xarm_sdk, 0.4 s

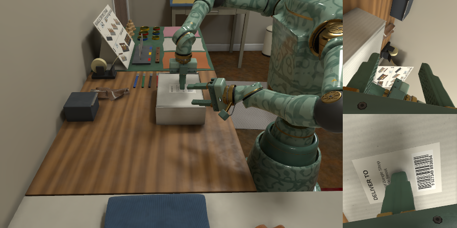R 538 -5 96, 1 0 -100, -100 -3 -1, 0. L 507 187 167, 88 -42 -23, 27 6 96, 58. Base. Camera 581 1005 648, 0 -82 -57, -100 0 0
right.set_servo_cartesian([538.0, -5.3, 95.9, -179.3, 0.0, -88.3])
right.set_gripper_position(0)
left.set_servo_cartesian([506.6, 186.6, 166.7, 103.3, 9.5, 66.8])
left.set_gripper_position(450)
base.move(0.0, 0.0, 0.0)

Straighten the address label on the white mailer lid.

right.set_servo_cartesian([537.5, -5.2, 97.8, -179.5, -0.1, -88.3])
right.set_gripper_position(13)
left.set_servo_cartesian([522.2, 225.1, 177.5, 103.4, 9.4, 70.3])
base.move(0.1, 0.0, 0.0)
